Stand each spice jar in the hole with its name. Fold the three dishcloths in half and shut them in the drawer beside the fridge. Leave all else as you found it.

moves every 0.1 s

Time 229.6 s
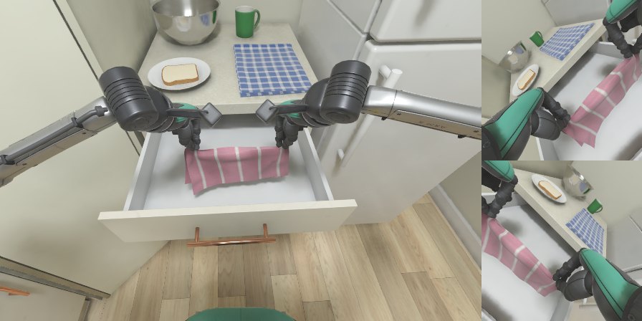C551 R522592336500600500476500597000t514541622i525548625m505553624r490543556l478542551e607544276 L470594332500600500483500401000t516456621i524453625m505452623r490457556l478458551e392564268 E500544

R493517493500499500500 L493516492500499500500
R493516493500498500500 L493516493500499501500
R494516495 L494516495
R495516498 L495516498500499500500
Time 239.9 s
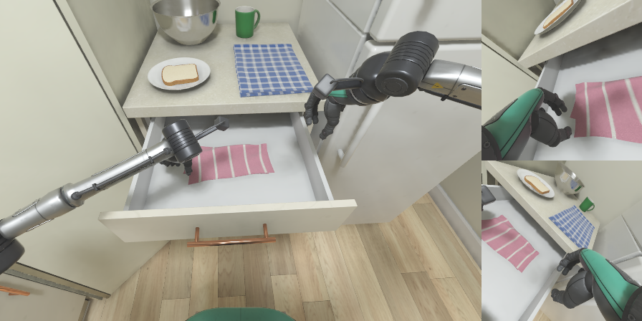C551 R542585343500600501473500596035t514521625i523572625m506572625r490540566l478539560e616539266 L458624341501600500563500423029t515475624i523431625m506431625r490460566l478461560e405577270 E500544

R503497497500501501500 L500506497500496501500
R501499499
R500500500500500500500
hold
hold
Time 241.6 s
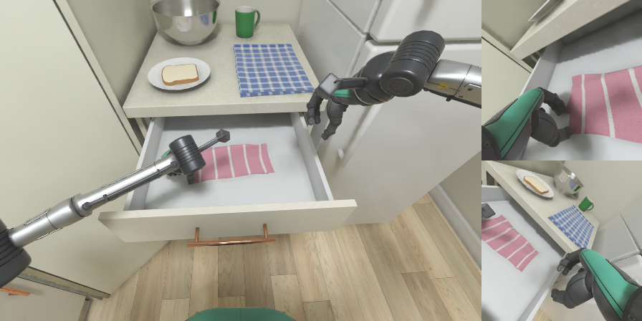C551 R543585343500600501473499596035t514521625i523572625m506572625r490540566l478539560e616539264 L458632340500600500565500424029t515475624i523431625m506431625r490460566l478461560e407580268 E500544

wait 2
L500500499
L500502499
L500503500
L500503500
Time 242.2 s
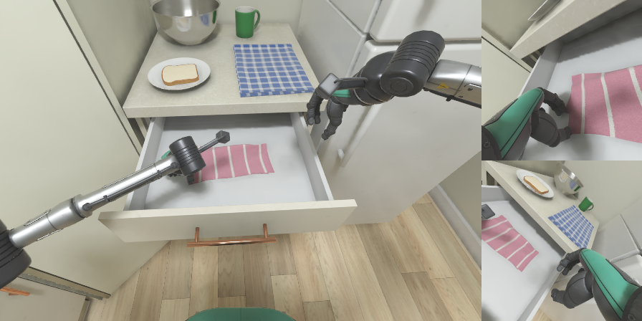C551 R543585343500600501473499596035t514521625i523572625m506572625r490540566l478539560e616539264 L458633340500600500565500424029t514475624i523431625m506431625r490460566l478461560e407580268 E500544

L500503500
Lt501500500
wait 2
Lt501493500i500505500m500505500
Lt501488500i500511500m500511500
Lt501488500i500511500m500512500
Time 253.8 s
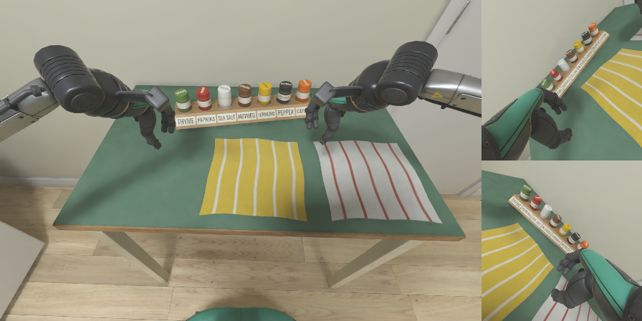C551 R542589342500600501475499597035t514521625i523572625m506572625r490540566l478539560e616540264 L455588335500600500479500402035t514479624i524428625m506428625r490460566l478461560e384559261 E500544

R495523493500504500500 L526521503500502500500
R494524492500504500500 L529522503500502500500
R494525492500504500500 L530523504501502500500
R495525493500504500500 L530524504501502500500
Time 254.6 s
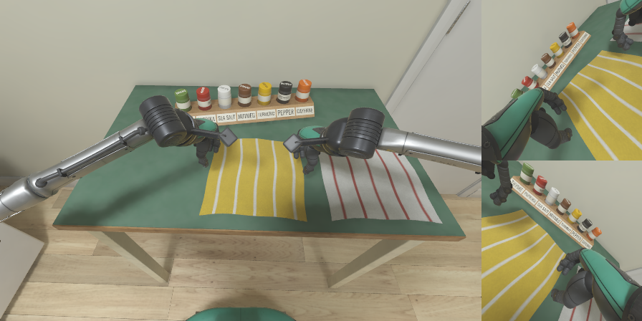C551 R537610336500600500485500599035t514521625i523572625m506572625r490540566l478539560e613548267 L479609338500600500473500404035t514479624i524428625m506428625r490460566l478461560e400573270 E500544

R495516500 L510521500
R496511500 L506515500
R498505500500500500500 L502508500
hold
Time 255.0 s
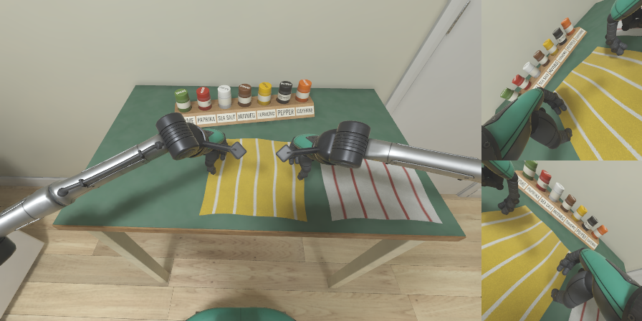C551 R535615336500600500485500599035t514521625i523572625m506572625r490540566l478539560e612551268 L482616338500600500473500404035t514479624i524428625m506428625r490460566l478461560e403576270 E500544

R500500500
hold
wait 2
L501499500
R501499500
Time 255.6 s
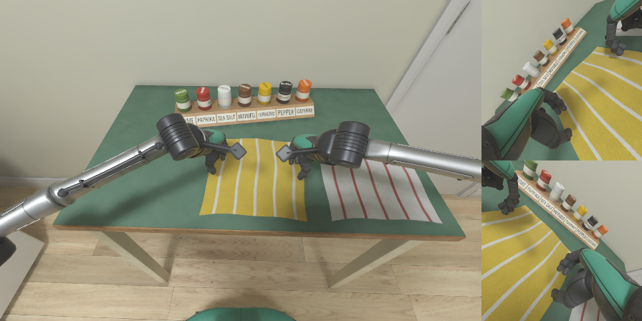C551 R535616337500600500485500599035t514521625i523572625m506572625r490540566l478539560e612551268 L482616338500600500473500404035t514479624i524428625m506428625r490460566l478461560e403576270 E500544

L500499500
hold
hold
R500501500 L500501500
R500503500 L500504500
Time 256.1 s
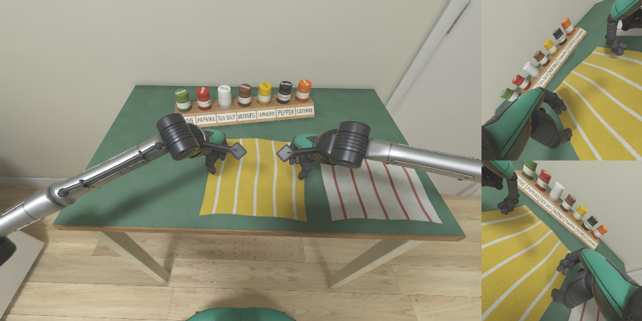C551 R536616337500600500485500599035t514521625i523572625m506572625r490540566l478539560e612551268 L482617339500600500474500404035t514479624i524428625m506428625r490460566l478461560e403576270 E500544

R499506500 L500506499e499499500
R499507500 L500507499
R500507500 L500507500
R500507500 L500507500
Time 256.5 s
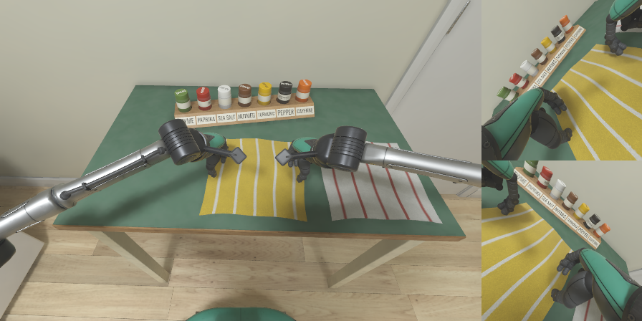C551 R535619337500600500485500599035t514521625i523572625m506572625r490540566l478539560e611552268 L482620338500600500473500404035t514479624i524428625m506428625r490460566l478461560e403576269 E500544

R500505500 L500506500
R499503500 L500504500
R499502500 L500502499
hold
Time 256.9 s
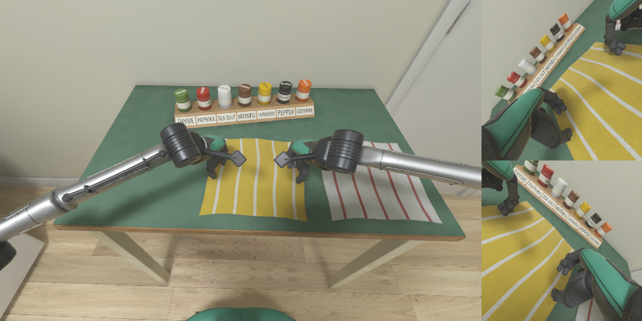C551 R535620337500600500485500599035t514521625i523572625m506572625r490540566l478539560e611553268 L482622338500600500474500404035t514479624i524428625m506428625r490460566l478461560e403576269 E500544

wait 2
L500500500
R500502500 L500502501
R500503500 L500503500
R500503499 L500503500
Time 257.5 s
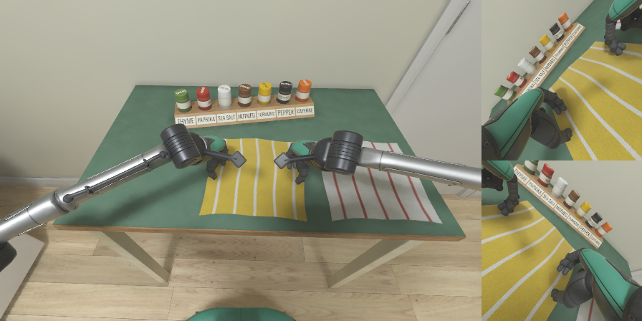C551 R535621337500600500485500599035t514521625i523572625m506572625r490540566l478539560e611553268 L482622338500600500473500404035t514479624i524428625m506428625r490460566l478461560e403577269 E500544

R501503499 L500503500
R501504500 L500503500
Rt501500500 L500504500
Lt501500500
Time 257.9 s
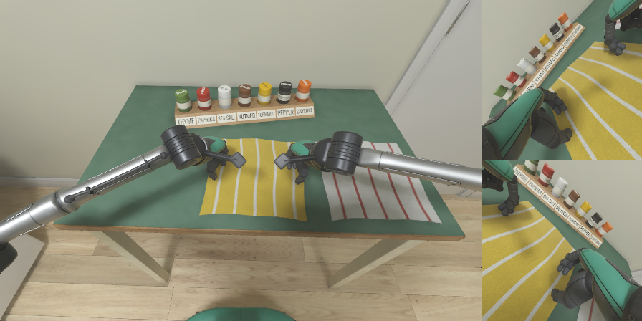C551 R535621337500600500485500599035t514521624i523572625m506572625r490540566l478539560e611553269 L482623339500600500473500404035t514479624i523428625m506428625r490460566l478461560e404577269 E500544

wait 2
Rt501506500i500495500m500495500 Lt501495500i500505500m500504500
Lt501496500
Ri500495500 Lm500504500
Rt501501500i500495500m500495500 Lt501495500i500506500m500505500
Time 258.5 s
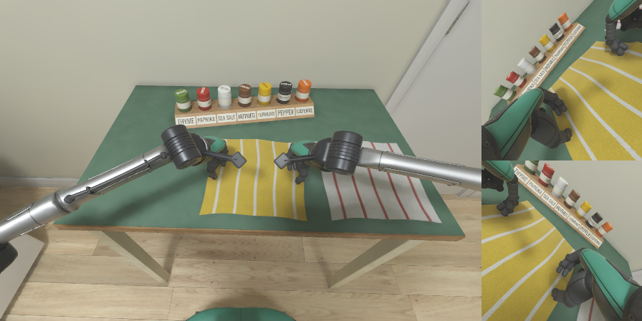C551 R535621337500600500485500599030t514523625i523568625m506568625r490540566l478539560e611553269 L482623339500600500473500404032t514479624i524431626m506432625r490460566l478461560e404577269 E500544

R501503500i500495500m500495500 Li500506500
Ri500495500m500495500 Lt501495500i500506499m500504500
Ri500494500m500495500 Lt501499500i500503499m500505500
R500504500i500494500m500495500
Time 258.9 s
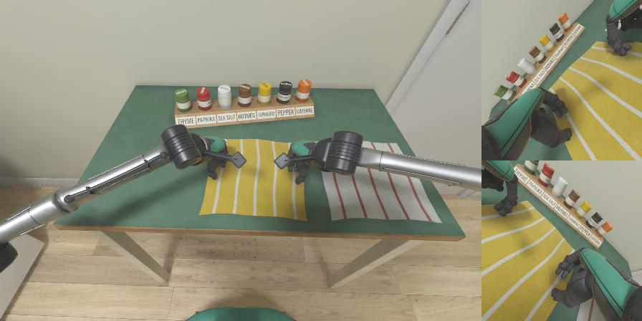C551 R535621337500600500485500599025t515522625i524563626m506562625r490540566l478539560e611553269 L482623339500600500474500404027t514478625i524436625m506437625r490460566l478461560e403577269 E500544

Ri500493500m500495500 Lm500505500
Ri500492499m500495500 L500503500m500505500
R500504499i500498499m500495500 Lm500505500
Rm500495500 L499504500m500505500
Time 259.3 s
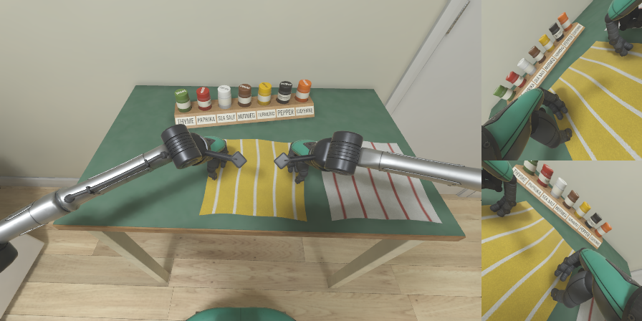C551 R535621337500600501485499599021t515522625i524559626m506556625r490540566l478539560e611553268 L482623339500600500473500404026t514479625i524435625m506441626r490460566l478461560e404577269 E500544

Rm500495500 Lm500506500
Rm500494500 L499504499t501494499i500501500m500502499
Rm500494500 Lt501486497i499505499m499506497r500500498l501500498
Rt501509498i499497499m500497498l500500499 Lt502479495i499509498m499509495r500500497
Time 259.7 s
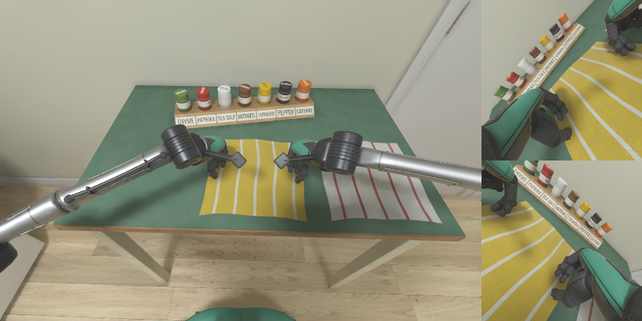C551 R535621337500600501485499599018t515523625i524559626m507552626r490540566l478539560e611553268 L482623339500600500473500404021t515476624i524436625m506444625r490460566l478461559e403577269 E500544

Rt501517496i499493498m499494496r500500497l501500497 Lt502478494i499509497m499509495l501500497
Rt502523494i498489497m499491495 Lt502482495m500506497r500500497
R501503500t502521494m499492496r500500497 Li499505499m500504499r500500497l501500497
R501503500i499493498m499494497r500500497l501500497 L500502500
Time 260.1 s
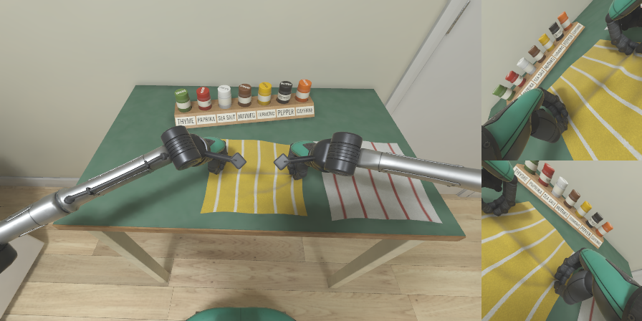C551 R535622337500600500485499599000t516536622i522551623m506547624r490540563l479539557e611553268 L482623338500600500473500404000t517457620i523444623m506451622r490460562l479461556e403577269 E500544

Rt501513496m499493497r500500497 L500503499t500495499i499504500m499504499r500500497l500499498
Rt501514496i499495498m499492497r500500497 Lt500494499i500505499m499505499r500499497l500500498
R501504500i499494498r500500497l500500498 Lm499506499l500500498
Rt501515495i499493498m499491496l500500498 Lt500493498i500506498m500506498r500499498l500499498
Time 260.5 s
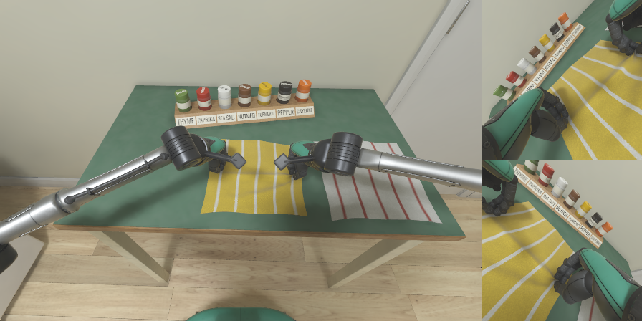C551 R535622337500600501485499599000t516536623i523551624m506547624r491540560l479539554e611553269 L482623339500600501474501404000t517456620i523445623m505454623r490460558l479461553e403577269 E500544

Rm499491496r500501497l500500498 L500504499m500506498r500499498
R500500500500500500500l500501498 L500500500500500500500t498506504i500495502m501498503r500500508l500501507
Rt501517494i498493497m498491495 Lt498505504i500494502m501498503
Rr499501499
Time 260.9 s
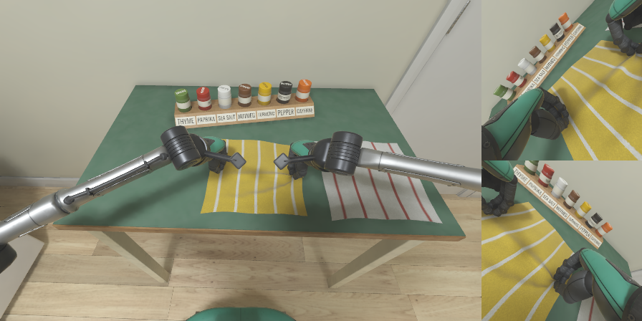C551 R535621337500600501485499599000t516536623i523549624m506546625r491541557l479540552e611553268 L482623339500600501474501404000t517458623i523444624m506456624r490460564l478461558e403577268 E500544

R500501500m499491495l500501499 Lt498500501
Rr499501499 Lt498499501
Rr500501499 L501501501t498498501
Rr500502499l500501500 L500499501t498497501
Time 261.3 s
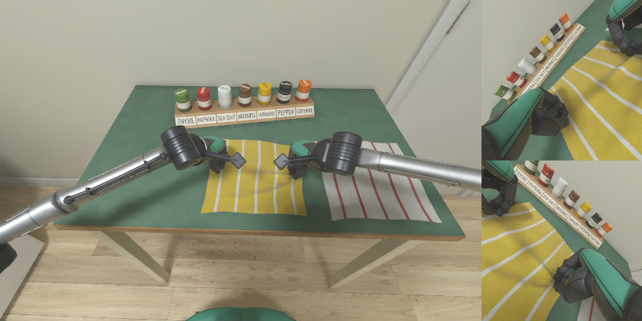C551 R535621337500600501485499599000t517537623i523549624m508546625r490542556l478541551e611553269 L482623339500600501474501404000t517457624i523440625m506455625r490460566l478461560e403577269 E500544

Ri498493497 L500497500t498496500
L500493500t498495498i500503499m500502499
L500490500t499487495i499509498m499506497r500500497l501499498
L500491501t499480492i499512497m498509495l501499497
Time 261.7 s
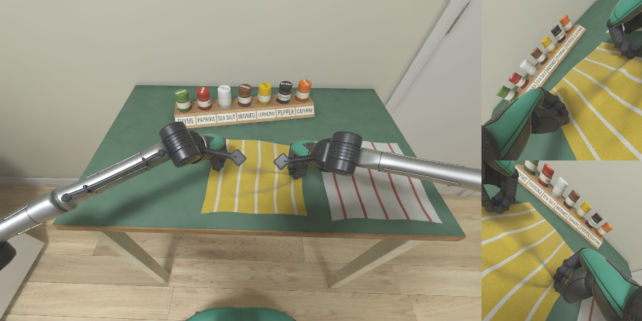C551 R535621337500600501485499599000t517536623i523549624m507546625r490543556l478542551e611553268 L482620339500600501474501404000t518454624i523442625m506454625r490460565l478461559e403576269 E500544

L500494501t499481492r500500497
Lt499486493i499507497m499502496r500500497l501500497
Lt497505500i499500500m499494501r500500497l500500498
Lt498491495i498506498m499500498l500500498
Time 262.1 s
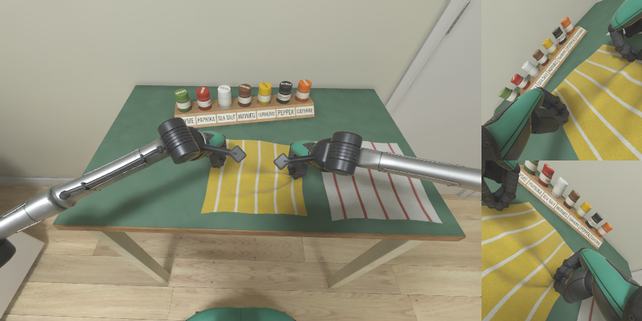C551 R535621337500600501485499599000t517536623i523549624m507546625r490543556l478542551e611553268 L482618339500600501474501404000t518452623i524443625m506454623r490460561l479460556e403576269 E500544

Lt499488494i498508497m499502498r500500497l500500498
Lt498496499i499504499m500499500l500499498
Lt498500500i500502499m500497501
Lt498503501i500498501m500496502r500499498l500500499
Lt497516503i501487503m501489504r500503504l501501500
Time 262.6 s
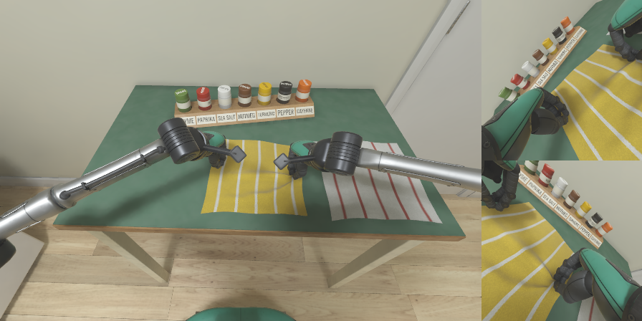C551 R535621337500600501485499599000t517536623i523549624m507546625r490543556l478542551e611553268 L482619339500600501474501404000t517453623i524442626m505453623r490459558l478460553e403576269 E500544

Lt497535504i502473504m501469507r500503528l503506514
Lt496552501i498459499m500450504r496475559l502496541
Lt501540499i497470498m497453500r497442559l496463554
Lt501527496i496481496m497471496r496437536l490432535
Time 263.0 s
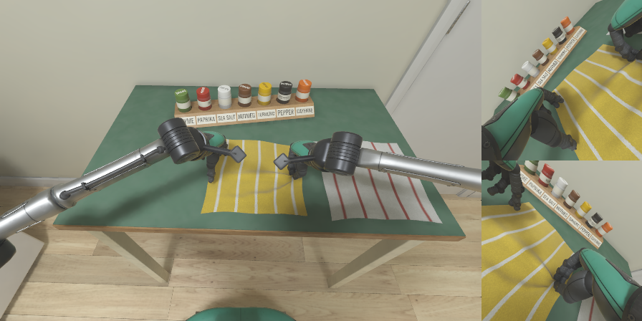C551 R535621337500600501485499599000t517536623i523549624m507546625r490543556l478542551e611553268 L482619339500600501474501404085t515502626i523401627m505402628r487426622l480445604e403576269 E500544

Lt501514497i498490497m498486497r500459507l494443511
Lm500495498r501485499l494468494
Lr501490498l499489495
Lt500494501i500503501m500502500r500499498l500503501
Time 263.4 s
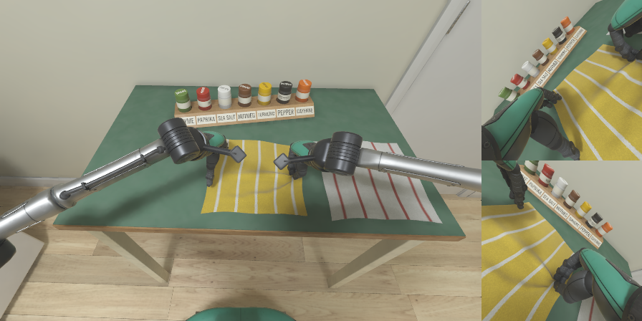C551 R535621337500600501485499599000t517536623i523549624m507546625r490543556l478542551e611553268 L482619339500600501474501404096t515512623i521394624m504394625r488397623l472397603e403576269 E500544

L501501500t500489501i500510501m500509500r500507498l500509504
L502503500t500485501i500512501m500512500r500510499l500508504
L502504499t500488500i500511500m500511500r500511500l500505502
L502504499499500500500t500489500i500510500m500511500r500513500l500508502
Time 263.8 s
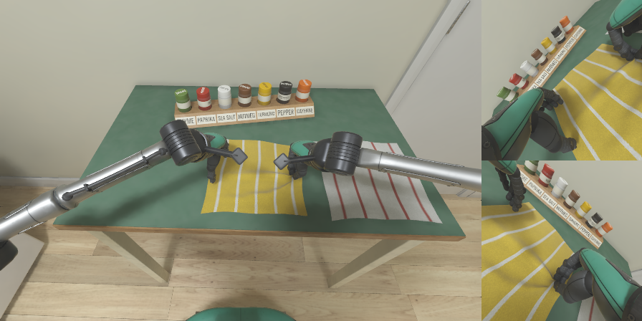C551 R535621337500600501485499599000t517536623i523549624m507546625r490543556l478542551e611553268 L482620339500600501474501404076t515497625i521407626m504405625r488407621l472406607e404576269 E500544

L502503500t500489500i500511500m500512500r500512500l501509502
L501502501t500494500i500510500m500512500r500505500l500508501
Lt500496500i500503500m500505500r500504500l500506500
L500500500t500502500
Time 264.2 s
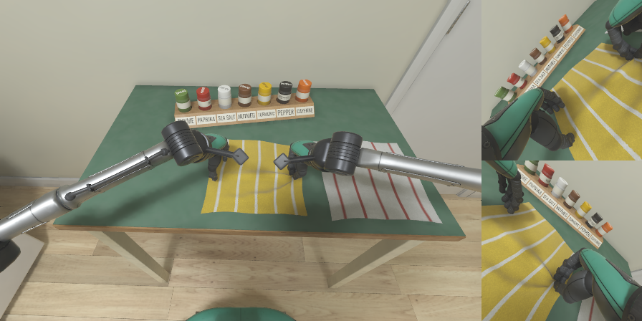C551 R535621337500600501485499599000t517536623i523549624m507546625r490543556l478542551e611553268 L483621339500600500474500404054t515488625i521418626m504418626r488418621l472418609e404577269 E500544

Lt500495500i500502500m500501500r500503500l500501500
Lt500499500m500503500
L500500500t500496500i500502500m500502500
Lt500488498i500506499m500505499
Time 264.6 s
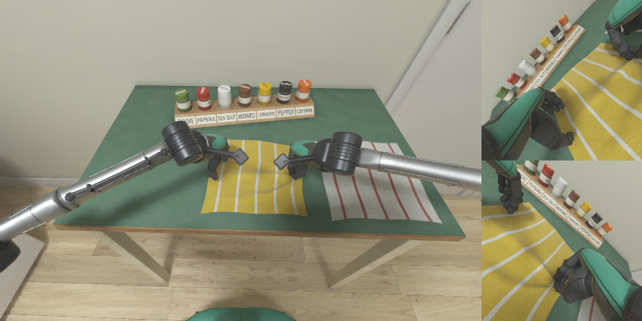C551 R535621337500600501485499599000t517536623i523549624m507546625r490543556l478542551e611553268 L483621339500600500474500404050t515485625i521420626m504420626r488420621l472418609e404577269 E500544

Lt499500500i500501500m500501500
Lt500502500
hold
Lt500503500m500499500
hold
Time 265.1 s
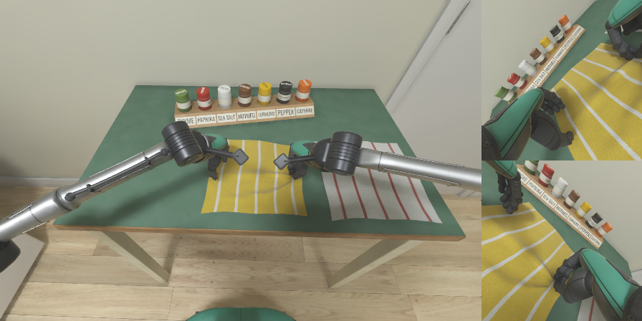C551 R535621337500600501485499599000t517536623i523549624m507546625r490543556l478542551e611553268 L483621339500600500474500404049t515485624i521421626m504421625r488420621l472418609e404577269 E500544

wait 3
L500501500
L500503500
L500504500
L501503500
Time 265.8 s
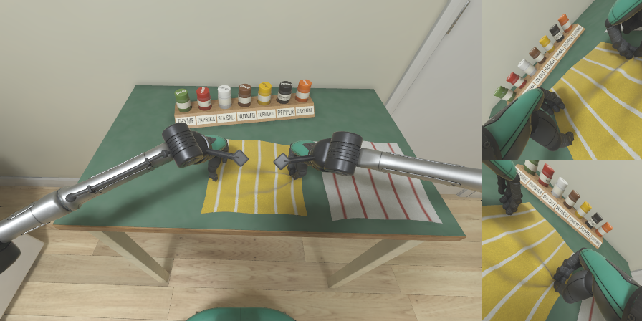C551 R535621337500600501485499599000t517536623i523549624m507546625r490543556l478542551e611553268 L483622339500600500474500404050t515486624i521421626m504421625r488420621l472418609e404577269 E500544

L500503500
L500503500
L500503501
L500504500
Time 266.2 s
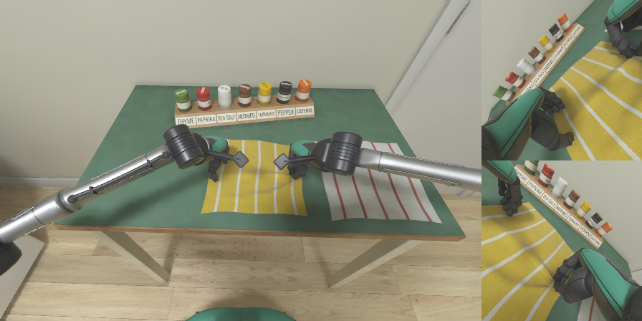C551 R535621337500600501485499599000t517536623i523549624m507546625r490543556l478542551e611553269 L483623339500600500474500404050t515486624i521422626m504421625r488420621l472418609e404578269 E500544

hold
Li500499499
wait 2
Lt501499500
Lt500495500i500504500m500505500r500505500l500505500
L500504500499500501500
Li500504500r500505500l500505500
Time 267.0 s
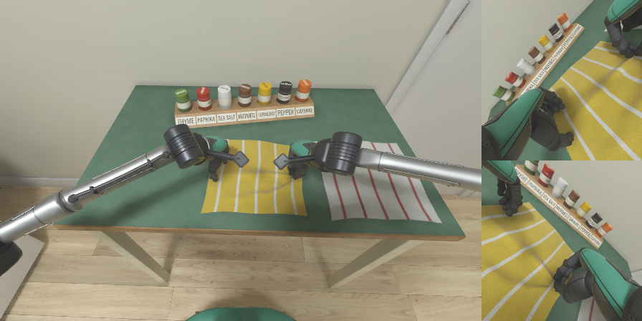C551 R535621337500600501485499599000t517536623i523549624m507546625r490543556l478542551e611553269 L483623339500600500474500404048t515485624i521423625m504422625r488424622l472422609e405578270 E500544

Lt500495500i500504500m500501500r500505500l500505500
L499504499499500500500i500504500r500505500l500505500
Lt500495500r500505500l500505500
Lt500495500i500504501r500505500l500505500
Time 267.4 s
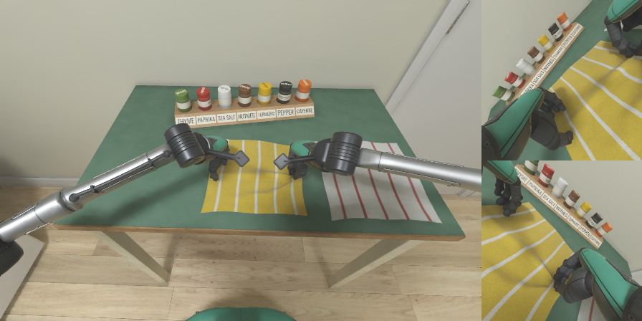C551 R535621337500600501485499599000t517536623i523549624m507546625r490543556l478542551e611553269 L483623339500600499474499404044t515484624i521428625m504421625r488430621l472427609e405578270 E500544

Lt500494500m500501500r500505500l500505500
Li500504500r500505500l500505500
L499504500t500494500i500506500r500505500l500505500
Lt500494500i500507500r500505500l501505500
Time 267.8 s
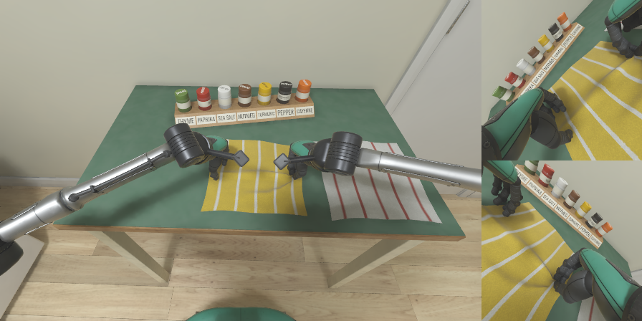C551 R535621337500600501485499599000t517536623i523549624m507546625r490543556l478542551e611553269 L483623339500600499474499404040t515481625i521429626m504422625r488436622l472434609e405577270 E500544

Lt500493500i500504500r500505500l501506500
L500504499t500493500i500501499m500499500r500505500l500506500
Lt500494500r500505500l500505500
Lt500494499r500505500l500505500
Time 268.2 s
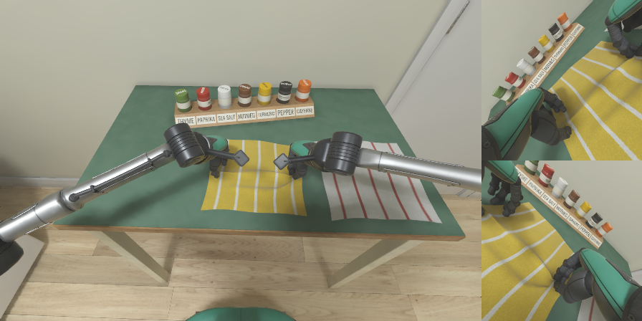C551 R535621337500600501485499599000t517536623i523549624m507546625r490543556l478542551e611553269 L483623339500600499474499404033t514474625i521430626m504421625r488442622l472441609e405578270 E500544

Lt501493500r500505500l500506500
Lr500505500l500505500
Lt501494499i500503500m500502500r500486500l499491500
Lt502485496i499508499m500505500r500486500l500485500
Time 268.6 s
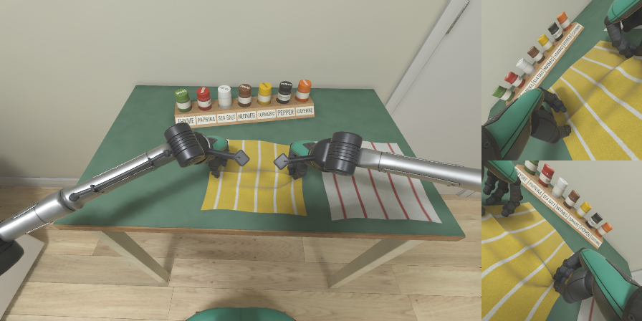C551 R535621337500600501485499599000t517537623i523549624m507546625r490543556l478542551e611553269 L483622339500600499474499404031t514472625i521431625m504421625r487445622l472445610e405577270 E500544

L499503501t503478492i499512497m500507499r500489500
Lt503478492l501494500
Lt501488495i500506498m500506499
Lt500495498
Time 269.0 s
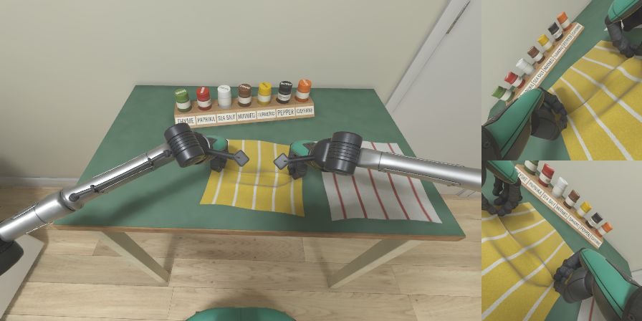C551 R535621337500600501485499599000t517536623i523549624m507546625r490543556l478542551e611553268 L483623339500600499474499404006t517454619i520440623m504425625r488434622l472431610e405577269 E500544

Lt500496499
Lr500501500l500501500
R500500500 L500500499t500496499i500505499m500503500
R500497500 L500497499m500504500l500502500
R500493501 L500494499t500495499i500506499r500501500
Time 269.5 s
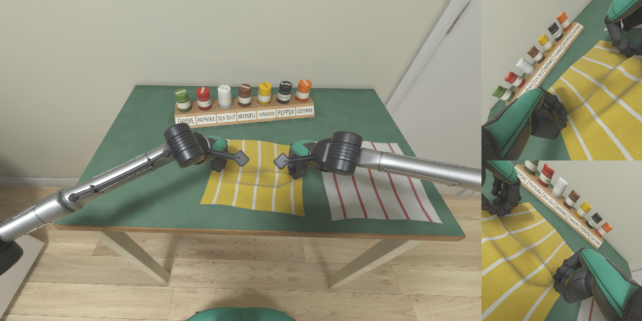C551 R535621337500600501485499599000t517537623i523549624m507546625r490543556l478542551e611553268 L483622339500600499474499404003t517452620i521440624m504429624r488434622l472432610e405577269 E500544

R500490501 L500491499t500495498i500507498m500502499r500502500l500502500
R500488500 L500488499t501494498m500502500
R500487500 L500487499t501495498i499506498m500502500r500503500l500502500
R500486500 L500487499i499506498
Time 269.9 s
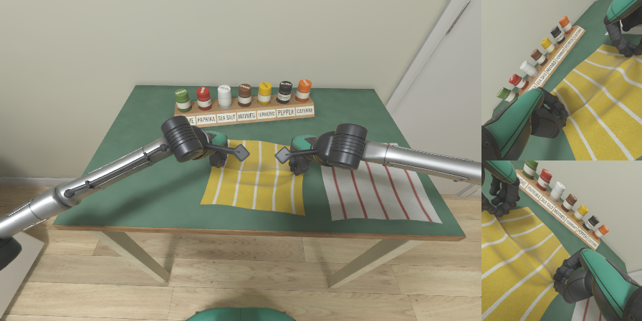C551 R535616337500600501485499599000t517537623i523549624m507546625r490543556l478542551e611552268 L483618338500600499474499404000t516450619i521442624m504432624r488437622l472435610e404576270 E500544

R500487500 L500488499t499512505i500498501m500500501r500503500l500504500
L500492499t499509505i500501501m500503501r500505500l500506500
R500498500 Li500501501r500505500l500506500
Lt500500501i500503500m500504500r500506500l501507500
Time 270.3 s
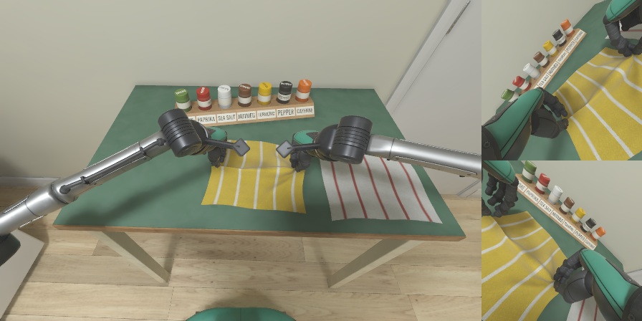C551 R535613337500600501485499599000t517537623i523549624m507546625r490543556l478542551e612550268 L483614338500600499474499404006t515459624i521442625m504434625r488442622l472440610e404575271 E500544

Lt500497500i500504500m500505500r500506500l501507500
Li500504500r500506500
Li500504500m500505500
L501499501t500510500i500494500m500501500r500492499l501493500
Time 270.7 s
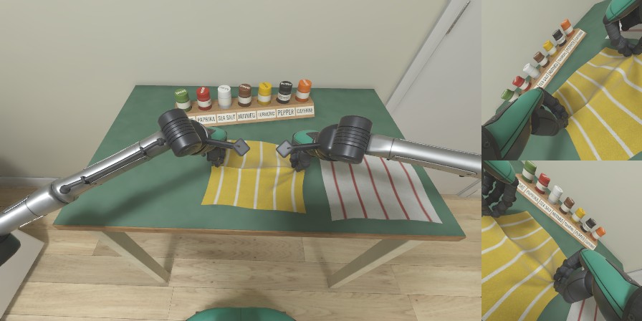C551 R535613337500600501485499599000t517537623i523549624m507546625r490543556l478542551e612550268 L483614338500600499474499404000t515457624i521446625m504439625r488448622l473447610e404575271 E500544

L502499504t500516500i500488500m500494500r500489500l499483500
L503499506501500500500t500520500i500483500m500487500r500484500l498481500
L504499507t500520500i500481500m500483500r500484500l499481500
L503499505t500515500i500486500m500487500r500483500l500486499
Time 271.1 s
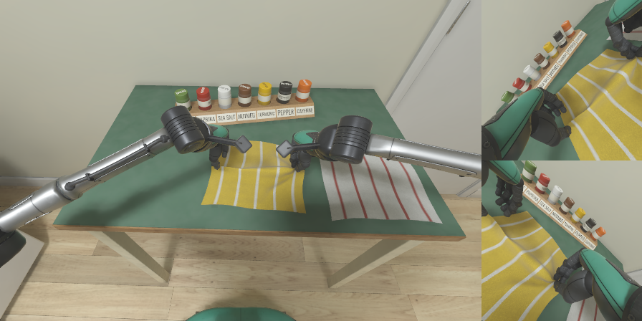C551 R535613337500600501485499599000t517537623i523549624m507546625r490543556l478542551e612550268 L484614340499600500474499404033t515477625i521429625m504428625r487432622l471427610e406575272 E500544

L502499502l501491499
hold
hold
Lr500499500
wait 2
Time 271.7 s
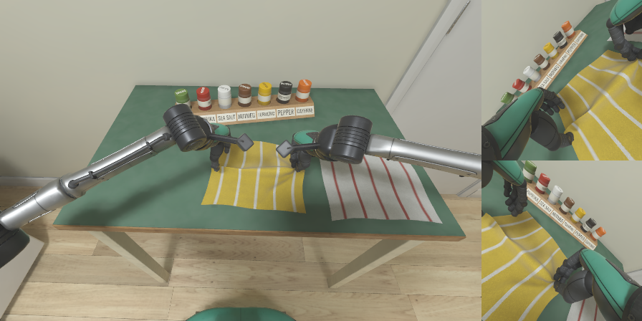C551 R535613337500600501485499599000t517537623i523549624m507546625r490543556l478542551e612550268 L485614341500600500474499404050t515486624i521421625m504421625r487420622l472419609e406576273 E500544

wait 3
L500502500
L500505500500500499500
L500508500
L499509500
